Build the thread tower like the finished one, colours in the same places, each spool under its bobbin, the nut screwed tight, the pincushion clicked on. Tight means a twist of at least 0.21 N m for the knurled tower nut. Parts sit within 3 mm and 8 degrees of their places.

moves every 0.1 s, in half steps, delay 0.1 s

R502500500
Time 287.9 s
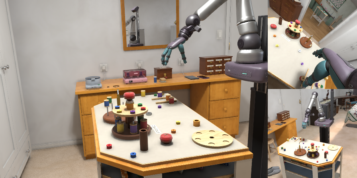C513 R554540575500600500404500471096t515488623i521606624m504606625r487607622l472604602e647436606

R502500502
R502502504500502498500
R501504510502504496500
R502508518505506494500
R503510526505510492500e495494473
R505512533507514491500e493492465
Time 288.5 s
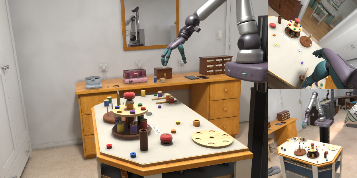C513 R554541576502600501404502473096t515488623i521606624m504606625r487607622l472604602e647436605

R504510541507516491500e494490457
R505506547509518491500e497490453
R505498553509520491500e499490450
R506490557511524493500e505490446
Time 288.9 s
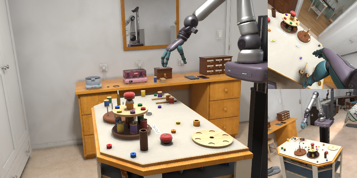C513 R554543583508600505402508482096t515488623i521606624m504606625r487607622l472604602e646435599

R504480559511526495500e510490445
R506470561508526497500e517492445
R506460559506526501500e523494446
R508450559504526502500e529494451
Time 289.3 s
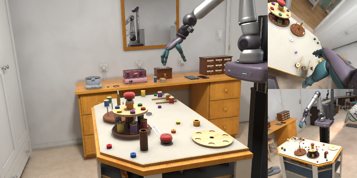C513 R555540593512599509401513497096t515488623i521606624m504606625r487607622l472604602e647433590

R509444553503526506500e535496455
R509438551501526508500
R510436545499524510500
R510436541495522512500
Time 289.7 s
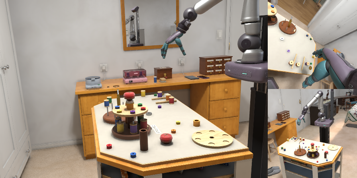C513 R556531602511599509401510512096t515488623i521606624m504606625r487607622l472604602e653432582

R513440535493520511500e540502480
R511444531493518511500e537502490
R512450525493514509500e537502496
R510456523493512509500e530502497
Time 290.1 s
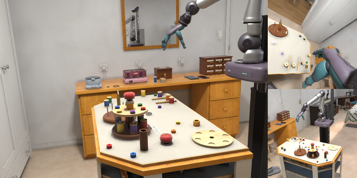C513 R558521608505600504403504524096t515488623i521606624m504606625r487607622l472604602e659432578

R510468517493510507500
R507478511
hold
R502496504
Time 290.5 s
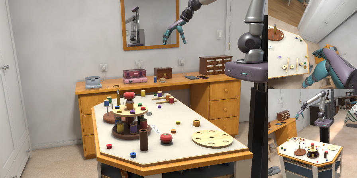C513 R559515611500600500405500530096t515488623i521606624m504606625r487607622l472604602e664433577

hold
hold
hold
hold
R500508500e502508502
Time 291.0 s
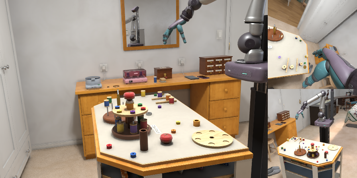C513 R559514611500600500405500530096t515488623i521606624m504606625r487607622l472604602e664433577

R500522500e502522502
R500540500e502538502
R502554502e498548500
R502564500e496552502
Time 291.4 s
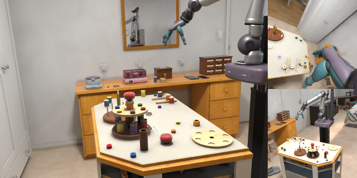C513 R559517611500600500405500530096t515488623i521606624m504606625r487607622l472604602e664436577

R502560500e498552500
R500554500e500552500
R500552502e500552500
R500552502e500552500
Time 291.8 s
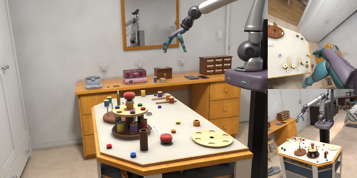C513 R559528611500600500405500530096t515488623i521606624m504606625r487607622l472604602e664445577

R502552500e502552500
R502550500e502552500
R502546500e502552498
R500536502e504552498
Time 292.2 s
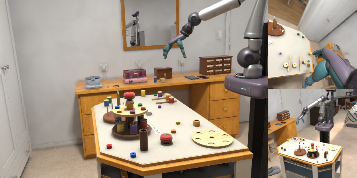C513 R559537611500600500405500530096t515488623i521606624m504606625r487607622l472604602e664454577

R500522502e504536498
hold
hold
hold
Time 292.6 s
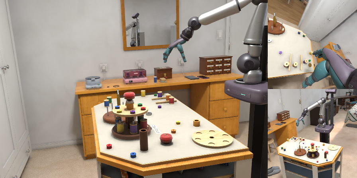C513 R559542611500600500405500530096t515488623i521606624m504606625r487607622l472604602e664460577

hold
B505506497
B515517491
B526529484
B534537480
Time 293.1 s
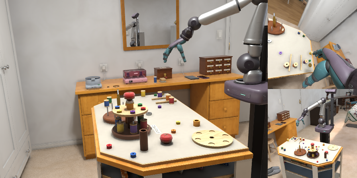C513 R558541610500600500405500532096t515488623i521606624m504606625r487607622l472604602e662460574

B535539479
B532535480
B523526485
B512513492
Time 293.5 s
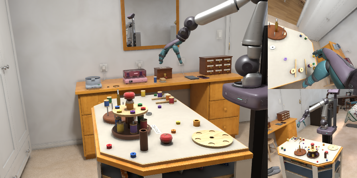C513 R550542596500600500407500537096t515488623i521606624m504606625r487607622l472604602e652460555

hold
hold
hold
hold
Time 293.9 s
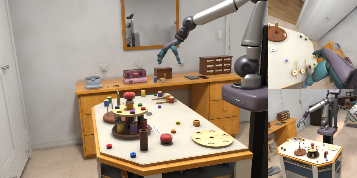C513 R549542595500600500408500539096t515488623i521606624m504606625r487607622l472604602e650460551

hold
hold
hold
hold
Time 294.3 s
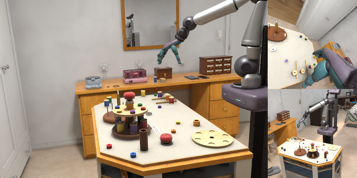C513 R548542594500600500408500538096t515488623i521606624m504606625r487607622l472604602e650460551

hold
Ri501500500r500489501l500498501
Ri502500500m501500500r500458494l502476507
Ri502500500m502500500r502437467l506446496
Rm502500500r503450448l507440468
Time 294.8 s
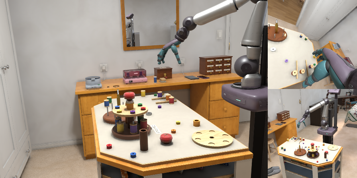C513 R548542594500600500408500538096t515488623i523605624m505606625r487576620l473588608e650460551

Rl505462455
Rl501489465
Rl500500486
Rt500501500i500499500m500499500r500501495l500501494
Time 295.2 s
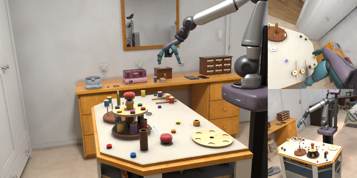C513 R548542594500600500408500538096t515488623i523606624m506606625r490539571l478538564e650460551

R498490508500504500500t500512501i500485501m500488500
R496474518500508500500
R487486540500518500500t500514501i501487500m500488500
R481518564500530500500t500512500i501489500m500488500
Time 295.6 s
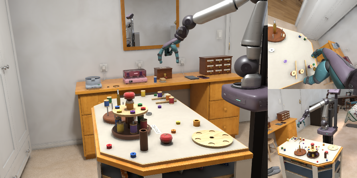C513 R548539596500600500409500541079t515499624i523591625m506595625r490540566l478539560e650460551

R475556580500536500500t500513500i500488500m500488500
R475580584500538500500t500513500i500488500m500488500
R475590580500538500500t500510500i500495500m500490500
R477596576500536502500t500503500i500497500m500495500
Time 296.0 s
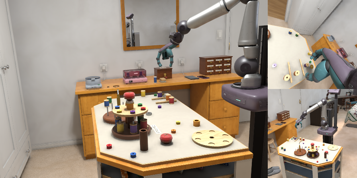C513 R544548609501600500419501559049t515514625i524577625m506581625r490540566l479539560e640460556

R477598572502534502500t500502500m500496500
R479602570502532500500t500503499i500496499m500497499r500500499l500501499
R481606564502530500500t501515498i499491499m500492498r500500497l501501498
R485610558502528500500t500506499i500497500m500497499r500500499l501500500
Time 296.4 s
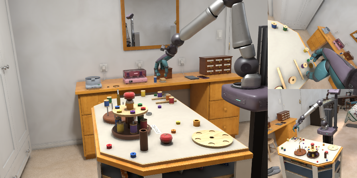C513 R539566621500600499433501574040t515519624i524574625m506575625r490540566l478539559e623462564

R489602544502522502500t500496501i500503501m500502501r500500501l500500501
R494590530502514502500t499492501
R498562516
R500534506500504500500t500498500
